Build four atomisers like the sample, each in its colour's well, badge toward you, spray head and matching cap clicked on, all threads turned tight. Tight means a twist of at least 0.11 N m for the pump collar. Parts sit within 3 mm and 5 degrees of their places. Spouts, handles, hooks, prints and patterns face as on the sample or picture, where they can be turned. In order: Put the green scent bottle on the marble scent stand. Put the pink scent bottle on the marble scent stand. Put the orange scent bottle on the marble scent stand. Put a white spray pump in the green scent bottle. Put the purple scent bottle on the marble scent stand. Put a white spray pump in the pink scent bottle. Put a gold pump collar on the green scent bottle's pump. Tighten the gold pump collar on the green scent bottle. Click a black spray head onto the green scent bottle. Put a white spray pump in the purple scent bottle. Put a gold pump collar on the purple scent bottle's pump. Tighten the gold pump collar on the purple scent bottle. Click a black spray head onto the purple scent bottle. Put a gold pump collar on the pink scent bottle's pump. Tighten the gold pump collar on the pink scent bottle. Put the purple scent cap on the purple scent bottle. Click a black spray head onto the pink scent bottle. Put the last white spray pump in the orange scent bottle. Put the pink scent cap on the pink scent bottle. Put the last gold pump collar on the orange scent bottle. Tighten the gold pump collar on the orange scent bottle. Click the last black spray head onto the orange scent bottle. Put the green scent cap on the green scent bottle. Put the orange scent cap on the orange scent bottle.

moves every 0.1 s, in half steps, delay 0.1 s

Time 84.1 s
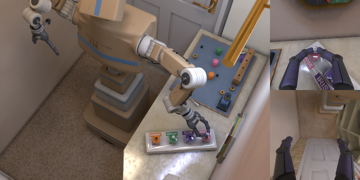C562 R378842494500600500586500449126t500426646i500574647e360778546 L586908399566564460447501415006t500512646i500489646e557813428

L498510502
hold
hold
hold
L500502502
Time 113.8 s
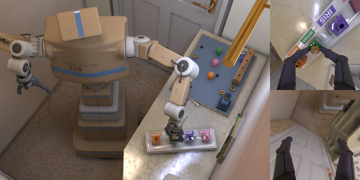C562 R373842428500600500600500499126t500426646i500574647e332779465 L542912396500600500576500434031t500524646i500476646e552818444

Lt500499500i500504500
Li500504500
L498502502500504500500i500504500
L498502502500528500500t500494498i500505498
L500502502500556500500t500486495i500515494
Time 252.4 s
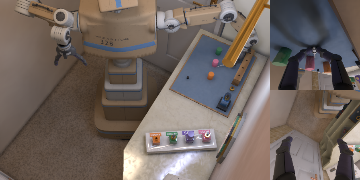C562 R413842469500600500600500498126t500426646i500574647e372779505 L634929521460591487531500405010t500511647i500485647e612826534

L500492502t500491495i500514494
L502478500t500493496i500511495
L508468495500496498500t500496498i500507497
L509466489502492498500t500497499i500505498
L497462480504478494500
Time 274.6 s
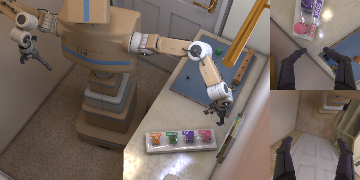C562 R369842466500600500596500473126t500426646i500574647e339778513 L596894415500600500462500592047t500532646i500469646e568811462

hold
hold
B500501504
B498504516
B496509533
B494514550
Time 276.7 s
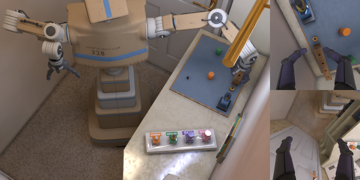C562 R405842449500600500600500507126t500426646i500574647e361778482 L636899477500600500433500574047t500532646i500469646e595813512

L500594502
L500594502
L500574502
L498550502
L498526502
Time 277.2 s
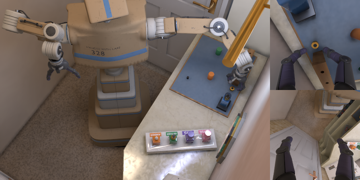C562 R406842449500600500600500507126t500426646i500574647e361779482 L636922477500600500433500574047t500532646i500469646e598826510

hold
hold
hold
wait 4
L496504502t500496500i500504500
L496510502
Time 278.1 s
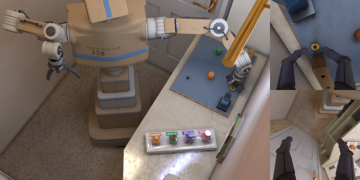C562 R405842449500600500600500507126t500426646i500574647e361778482 L636924478500600500433500574047t500532646i500469646e598828510

L496518500t500496500i500504500
L496520502t500496500i500504500
L496518502t500496500i500504500
L498514502t500496500i500504500
Lt500496500i500504500
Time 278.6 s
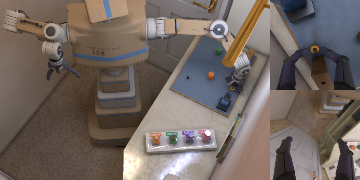C562 R405842449500600500600500507126t500426646i500574647e361778482 L636928478500600500433500574035t500526646i500474646e599830509

L498502500t500496500i500504500
Lt500496500i500504500
L498496502t500496500i500504500
L498476502t500496500i500504500
L496452500t500499500i500501500
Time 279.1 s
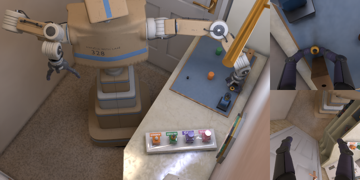C562 R405842449500600500600500507126t500426646i500574647e361778482 L636929477500600500433500574025t500520646i500479646e599830509

L490424497t500497499i500505498
L481404491500502500500t500494497i500511496
L465396483500508500500t500492497i500513496
L448396470502514500500i500511496e476426498
L425410455502516502500t500492498i500512497e471428486
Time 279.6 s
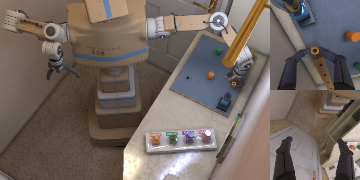C562 R405842449500600500600500507126t500426646i500574647e361778482 L632908475501600499435501576022t500519645i500481646e597819513

L408430443502518502500
L397454435500520502500
L393472432500522502500
L388488428500522502500
L386498428500522502500
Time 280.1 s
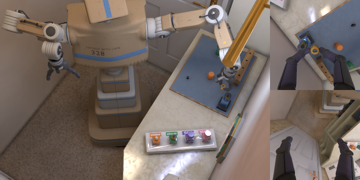C562 R405842449500600500600500507126t500426646i500574647e362778482 L609891459501600500449501586021t500519646i500481646e590805508

L386502428500522502500
L384504426498522502500
L391516430498518502500
L399530437498514502500e465510426
L429542457498510502500e480524443
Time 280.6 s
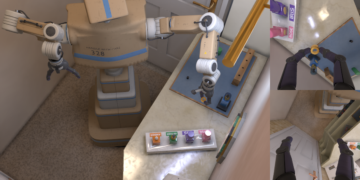C562 R405842449500600500600500507126t500426646i500574647e362778482 L581892439502600500466500594021t500519646i500481646e581801491

L460548477498506504500
L485532493
hold
hold
L498502502
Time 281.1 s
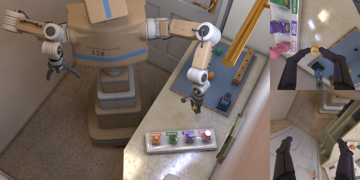C562 R405842449500600500600500507126t500426646i500574647e361778482 L571899433500600500471500596021t500519646i500481646e578805483

hold
hold
L500502502
hold
L500502502
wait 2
B500499496
B502496484
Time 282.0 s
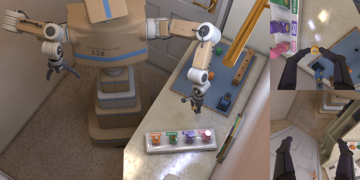C562 R405842449500600500600500507126t500426646i500574647e361779482 L571900433500600500471500596021t500519646i500481646e579805483

B504491467
B505486451
B505484441
L498500502500500498500 B506482433
B507482433
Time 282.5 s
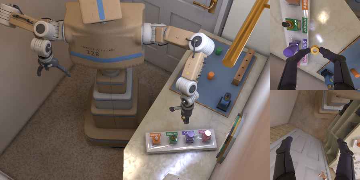C562 R390843454500600500600500493126t500426646i500574647e352779493 L553900416500600500484500599021t500519646i500481646e567805464

R500502504 B506483439
B505486449
B504490463
L502502504 B502495481
hold
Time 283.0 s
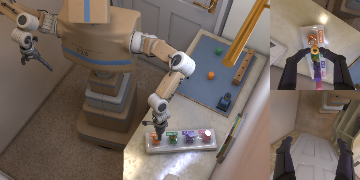C562 R370843466500600500596500473126t500426646i500574647e340779512 L521900396501600500504500600021t500519646i500481646e545805440

hold
hold
hold
L498510500
L500518498500500502500
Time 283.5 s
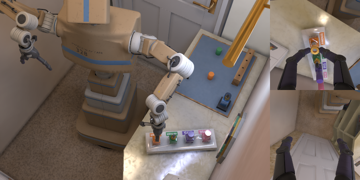C562 R369842467500600500596500472126t500426646i500574647e340779513 L520900395500600500505500600021t500519646i500481646e544805439

L500522498
L500522500
L500524502
L500526502
L500524502
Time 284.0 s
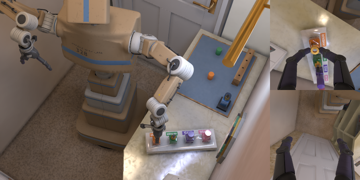C562 R369842467500600500596500472126t500426646i500574647e340779513 L520905394499600500505500600021t500519646i500481646e544808437

L500520502
L498516502
L498512502
L500508502
L500508502500506500500
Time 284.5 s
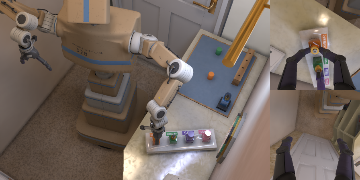C562 R369842467500600500596500472126t500426646i500574647e340779513 L520910394499600500505500600021t500519646i500481646e543811436

L500506502500534500500
L500504502500566500500
L500504502500596500500
L500504502500614500500
L500504502500620500500e484492495
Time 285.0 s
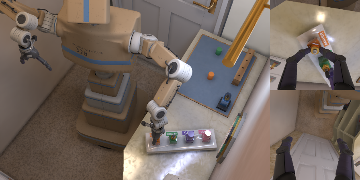C562 R369843467500600500596500472126t500426646i500574647e340779513 L520911394499600500546500589021t500519646i500482646e542809436

L500504500500620498500e492500495
L500504500500622498500e494502496
L500504502500622500500e496504496
L500504502502620500500
L500504502500620500500e494500496
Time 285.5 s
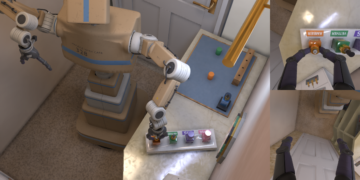C562 R369843467500600500596500472126t500426646i500574647e340779513 L520911394500600500600500499021t500519646i500481646e540809435

L498502502500622500500e500504498
L498504504500624500500e500502498
L498504504500622498500e498500498
L500504504500620498500
L500504504500620500500e500502500
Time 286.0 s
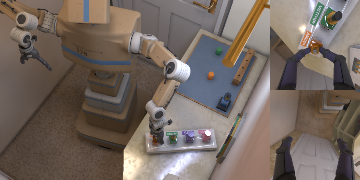C562 R369842467500600500596500472126t500426646i500574647e339778513 L520911394501600500544499410021t500519646i500482646e540808435

L500502504500622500500
L500504504500620500500e502502500
L498504504500620500500
L500504504500620500500e502502500
L500502504500620500500e502504500
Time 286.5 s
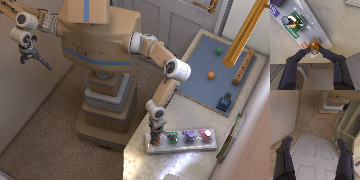C562 R369842467500600500596500472126t500426646i500574647e340778513 L520911394501600499440500420021t500519646i500481646e540808436

L500504504500622500500e504504500
L500504504500622500500e498500498
L500504504500622500500e498500498
L500504504500618500500
L500502502500606500500
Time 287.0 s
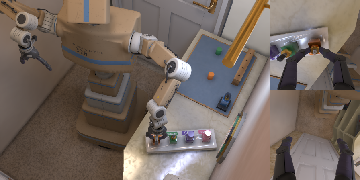C562 R369842467500600500596500472126t500426646i500574647e339778513 L520911394500600499401500517021t500519646i500481646e541808436

L500502502500586500500e486492497
L500504504500550500500
L500504504500518500500
hold
hold
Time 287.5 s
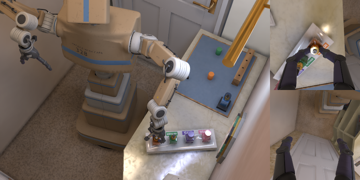C562 R369843467500600500596500472126t500426646i500574647e339778513 L520911394499600499430500571021t500519646i500481646e539806436

L500502504502496500500t500494498i500509497
L500502504500488500500t500498499i500503499
L500504502500460500500t500501500i500499500
L500504504500430500500t500503500i500497500
L500502504500406500500t500505500i500496500
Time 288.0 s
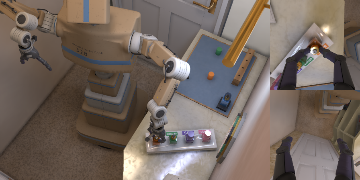C562 R369843467500600500596500472126t500426646i500574647e339778513 L520911394499600499421500561023t500520646i500480646e539807436

L498500502500388500500
L498500500500382500500e512520497
L498502502500378500500
L500502502500382500500i500499500
L498500502498380498500
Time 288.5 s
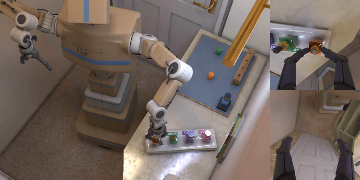C562 R369843467500600500596500472126t500426646i500574647e340779513 L520911395500600499405500467032t500524646i500476647e543811436

L498500502500382498500
L500502502500382500500
L500502500500378500500e508520495
L500500500498382500500
L500502502500382500500
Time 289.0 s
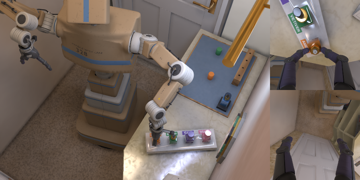C562 R369842467500600500596500472126t500426646i500574647e340779513 L519911394501600500487500401032t500524646i500476647e545815435

L500502502500378500500
L500502502500382500500
L500500502500380500500e498502498
L500500502500380500500e494494498
L500500502498380500500
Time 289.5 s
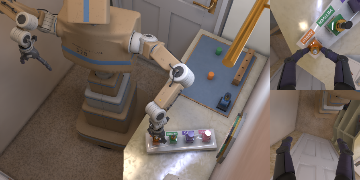C562 R369843467500600500596500472126t500426646i500574647e340779513 L520911394501600501582500443032t500524646i500476647e546818435

L500502502498382500500e498496500
L500502504500382500500
L500500502500382500500e496496498
L502500502500382500500
L500500502500378500500e500496502
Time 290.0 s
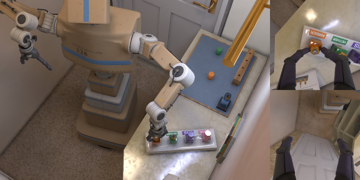C562 R369842467500600500596500472126t500426646i500574647e340778513 L520911394500600501588499547032t500524646i500476647e546818435

L500502504500380500500
L500500504498398500500
L500502504498416500500
L500502504500450500500
hold
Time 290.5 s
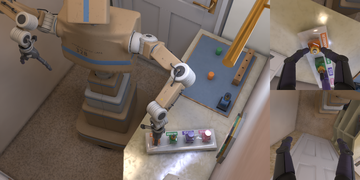C562 R369842467500600500596500472126t500426646i500574647e340779513 L520911394499600500510500600032t500524646i500476647e548819435

L498500502500498500500
hold
Lt500495500i500505500
L500500500498504500500
L498500500498506498500i500505500
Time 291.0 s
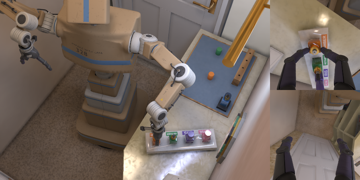C562 R369843467500600500596500472126t500426646i500574647e340779513 L520911394499600500503500600028t500522646i500477647e548819435

Lt500495500i500505500
Lt500499500i500501500
Lt500493498i500510497
L500502502500506500500t500487495i500519492
L500502502500534500500t500482492i500526488
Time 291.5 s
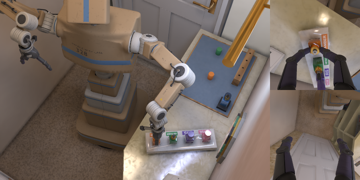C562 R369842467500600500596500472126t500426646i500574647e340779513 L520911394500600500506500600022t500520646i500481647e547819435

L500502502500566500500
L500500502500594500500t500482493
L498500502500612500500t500483493
L498500502500620500500i500525489
L500500502500618500500
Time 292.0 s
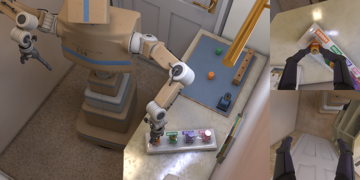C562 R369842467500600500596500472126t500426646i500574647e340779513 L520911394500600500573500568020t500518645i500482646e546816435

L500502502500618500500
L500500502500620500500
L500500502500618500500
L500502502500622500500
L500500502500620500500
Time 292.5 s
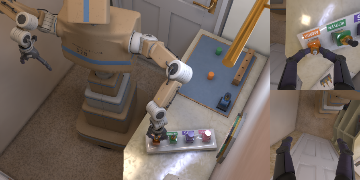C562 R369843467500600500596500472126t500426646i500574647e340779513 L520911394500600500594500466020t500518645i500482646e543811435

L500500504498620500500
L498502504498618500500e494496498
L500502502500620498500e496500498
L500500502500620498500e498502498
L500500502500622500500
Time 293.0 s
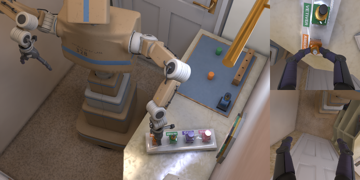C562 R369843467500600500596500472126t500426646i500574647e340779513 L520912394500600500512500401020t500518645i500482646e540809435

L500502502500618500500e498500498
L500500502500618500500
L500500502500620500500e500500500
L500502502500622500500e502502500
L500502502500622500500e500500500
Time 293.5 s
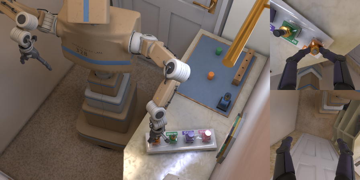C562 R369843467500600500596500472126t500426646i500574647e340779513 L520912394500600500417500444020t500518645i500482646e540808435

L500500502500620500500e500500500
L500500502500618500500
L500502502500618500500
L500502502500602500500
L500500502500582500500e490492499
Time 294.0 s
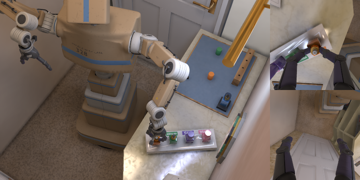C562 R369842467500600500596500472126t500426646i500574647e340779513 L520912394500600500412500547020t500518645i500482646e539807435

L500500502500548500500
hold
hold
L500500502498500500500
hold
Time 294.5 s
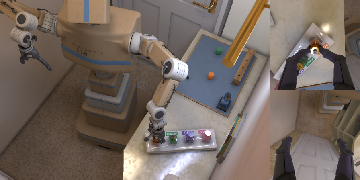C562 R369843467500600500596500472126t500426646i500574647e339778513 L520912394500600500429500571020t500518645i500482646e537806435

L500500502500500500500
hold
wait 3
L498500502
L498500500
hold
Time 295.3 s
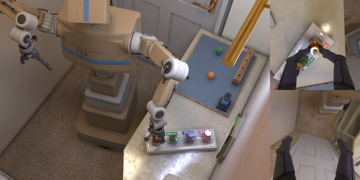C562 R369842467500600500596500472126t500426646i500574647e339778513 L520912394500600500429500571020t500518645i500482646e538806435

L498500502
hold
hold
Lt500484494i500524490
L500500502500498500500t500492497i500512496
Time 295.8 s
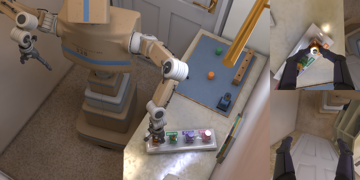C562 R369842467500600500596500472126t500426646i500574647e339778513 L520912394500600500429500571020t500518645i500482646e537806435

L500500502500490500500t500501500i500500501
L500500502500462500500t500502500i500498500
L498500502498432500500t500504500i500496500
L500502502498406500500i500497499
L500502502500390500500
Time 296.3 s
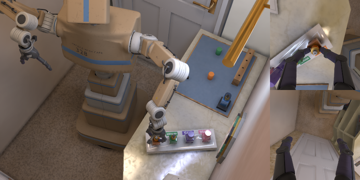C562 R369843467500600500596500472126t500426646i500574647e339778513 L519911394500600499409501542027t500522646i500479647e538807435

L500502504500382500500t500501500i500498500
L500502504500380500500t500501500
L500500502500382500500t500501500e516520499
L500500502500382500500t500501500i500499500
L500502502500382500500t500501500
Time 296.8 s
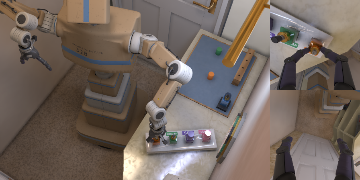C562 R369843467500600500596500472126t500426646i500574647e339778513 L519911394500600500420500439031t500524646i500477646e543812435

L500502504500382500500
L500500502498384500500
L498500502500384500500
L498502502500400500500
L500502502500418500500e506516498
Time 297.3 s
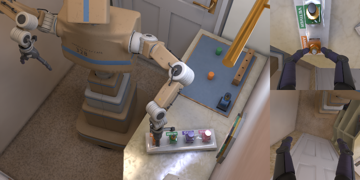C562 R369842467500600500596500472126t500426646i500574647e339778513 L519911394500600500515500401032t500525646i500476646e545815435

L500502504500452500500
L500500504500482500500
hold
hold
L500502504500504500500t500496500i500504500
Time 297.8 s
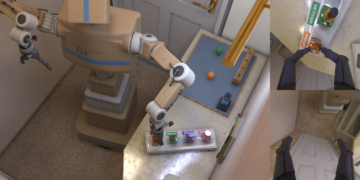C562 R369842467500600500596500472126t500426646i500574647e340779513 L519911394500600500544500410032t500525646i500476646e547818435

L500502504500506500500
Lt500496500i500504500
L498500502500502500500t500496500i500504500
Lt500496500i500501500
L500502502500506500500t500497499i500505499
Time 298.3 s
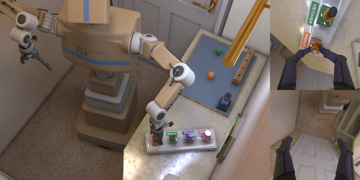C562 R369842467500600500596500472126t500426646i500574647e340779513 L519911394500600500541500409024t500520646i500479647e547818435

L500502504500534500500t500491496i500516494
L498500504500566500500t500484493i500526489
L498500502500594500500t500482492i500527487
L500502502500610500500t500481492i500527487
L500500502500616500500i500527488
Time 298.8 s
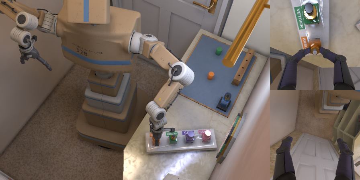C562 R369842467500600500596500472126t500426646i500574647e340779513 L520912394500600500489500401020t500519645i500482646e545816435

L498500502500618500500e488486499
L500500502500618500500
L500500502500620500500
L500500502500620500500
L498500502500614502500
